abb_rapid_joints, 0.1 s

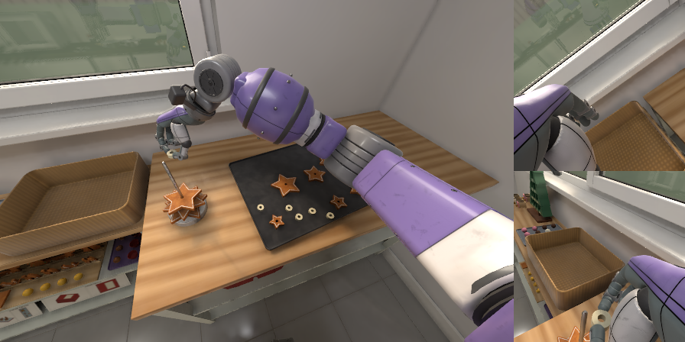R joints 91 10 -61 87 75 -70 28, 476 155 227, -31 28 -91, 67 74 0, 8, tips 18 29 106, 18 61 108, 7 44 66, -10 42 58. L joints 91 87 -41 105 80 -86 26, 441 447 345, 0 -1 -100, -99 -17 0, 96, tips 15 12 123, 21 -106 124, 4 -106 125, -13 -107 122. Torso joints 478. Base. Camera 142 -10 508, 68 -9 -73, -13 -99 0
T_ROB_R: MoveAbsJ [90.7,10.3,-60.9,87.0,74.8,-70.1,27.6], vmax, fine, tool0;
T_ROB_R: g_MoveTo 8.2;
T_ROB_R: Set_thumb [17.8,29.3,106.4];
T_ROB_R: Set_index [18.3,61.2,108.2];
T_ROB_R: Set_middle [6.7,43.9,65.6];
T_ROB_R: Set_ring [-10.0,42.3,58.4];
T_ROB_L: MoveAbsJ [90.9,86.5,-40.7,105.0,80.1,-86.3,25.9], vmax, fine, tool0;
T_ROB_L: g_MoveTo 96.0;
T_ROB_L: Set_thumb [15.1,12.0,123.1];
T_ROB_L: Set_index [21.1,-105.7,124.2];
T_ROB_L: Set_middle [4.0,-106.2,125.3];
T_ROB_L: Set_ring [-12.5,-106.9,121.5];
Set_torso [477.7];
Set_base [0.0,0.0,0.0];

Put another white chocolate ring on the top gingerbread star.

T_ROB_R: MoveAbsJ [91.0,8.4,-62.1,86.1,73.8,-69.3,29.0], vmax, fine, tool0;
T_ROB_R: g_MoveTo 4.6;
T_ROB_R: Set_thumb [17.7,30.8,105.7];
T_ROB_R: Set_index [18.9,57.2,106.4];
T_ROB_R: Set_middle [6.6,43.9,66.8];
T_ROB_R: Set_ring [-10.0,41.3,59.4];
T_ROB_L: MoveAbsJ [90.7,86.6,-40.8,105.0,80.1,-86.0,25.9], vmax, fine, tool0;
Set_base [0.1,-0.1,0.0];
